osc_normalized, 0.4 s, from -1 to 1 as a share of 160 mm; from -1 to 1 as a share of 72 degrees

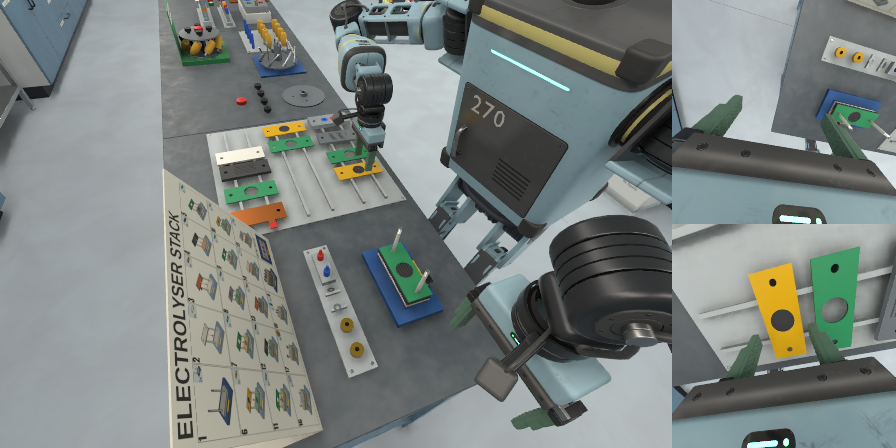R 264 -254 51, 1 0 -100, -15 -99 0, 65. L 474 336 226, 0 0 -100, -13 -99 0, 110. Base. Camera 713 333 619, -35 -54 -76, -88 48 6

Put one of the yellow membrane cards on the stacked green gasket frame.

[0.017, -0.008, -0.031, 0.000, 0.000, 0.000, -0.19, 0.000, 0.000, 0.000, 0.000, 0.000, 0.000, -1.00, 0.000, 0.000, 0.000]
